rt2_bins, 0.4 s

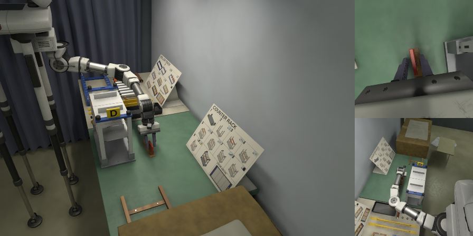R 623 -547 60, 1 -34 -94, -100 -2 0, 30. Base. Camera 304 -1512 908, 37 75 -55, 92 -40 6

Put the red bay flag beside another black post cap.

0 128 128 127 128 128 128 255 128 128 128
